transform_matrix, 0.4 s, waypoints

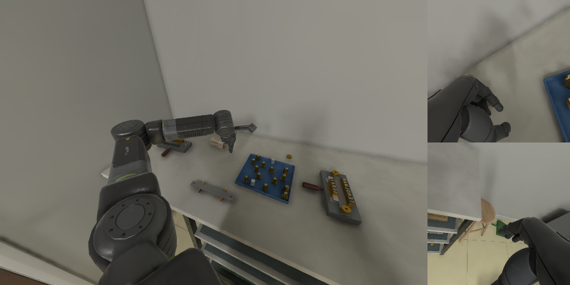R 319 -388 241, 0 0 -100, 100 0 0, 96, tips 15 -12 123, 21 106 124, 4 106 125, -13 107 122, -28 104 102. L 446 499 73, 2 1 -100, -74 -67 -2, 9, tips 15 -29 124, 15 -64 126, 6 -43 74, -10 -40 66, -21 -39 60. Base. Head 56 32. Camera 84 74 500, 43 70 -57, 82 -57 -7
right matrix: -0.002 1.000 0.000 0.319 1.000 0.002 -0.001 -0.388 -0.001 0.000 -1.000 0.241; gripper: 0.096; thumb: 0.015 -0.012 0.123; index: 0.021 0.106 0.124; middle: 0.004 0.106 0.125; ring: -0.013 0.107 0.122; little: -0.028 0.104 0.102
left matrix: 0.675 -0.738 0.016 0.446 -0.738 -0.675 0.011 0.499 0.003 -0.019 -1.000 0.073; gripper: 0.009; thumb: 0.015 -0.029 0.124; index: 0.015 -0.064 0.126; middle: 0.006 -0.043 0.074; ring: -0.010 -0.040 0.066; little: -0.021 -0.039 0.060
base: 0.000 0.000 0.000
head: 0.969 0.561

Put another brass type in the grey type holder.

right matrix: -0.002 1.000 -0.001 0.320 1.000 0.002 0.000 -0.388 0.000 -0.001 -1.000 0.241
left matrix: 0.717 -0.697 0.003 0.517 -0.697 -0.717 0.004 0.367 0.000 -0.005 -1.000 0.073
